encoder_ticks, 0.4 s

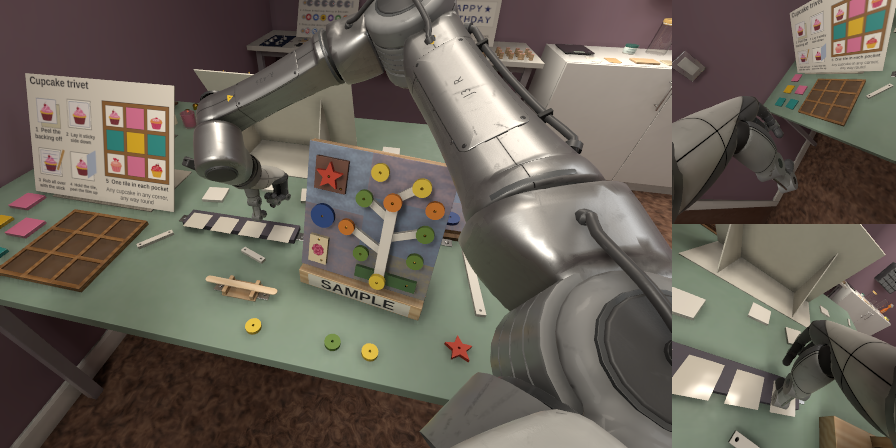R joints 102 51 -111 88 -103 79 -58, 665 -260 59, 1 0 -100, 46 -89 1, 11, tips 17 32 123, 18 71 124, 7 47 80, -11 44 72. L joints 121 77 -113 131 71 -63 92, 605 241 242, 0 0 -100, -99 -17 0, 24, tips 15 -23 122, 17 -79 123, 6 -47 80, -11 -43 71. Torso joints 614. Base. Head -36 42. Camera 123 -49 520, 60 -44 -67, -59 -81 0
3209,2626,780,3053,877,2950,1390,11,17,32,123,18,71,124,7,47,80,-11,44,72,3425,2924,761,3533,2855,1329,3097,24,15,-23,122,17,-79,123,6,-47,80,-11,-43,71,614,0,0,2048,1634,2521

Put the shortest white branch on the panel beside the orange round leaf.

3209,2553,800,3111,916,3022,1552,11,17,32,123,18,70,124,6,47,80,-11,44,71,3425,2923,761,3533,2854,1329,3098,24,15,-23,122,17,-79,123,6,-47,80,-11,-43,71,614,0,0,2048,1635,2521
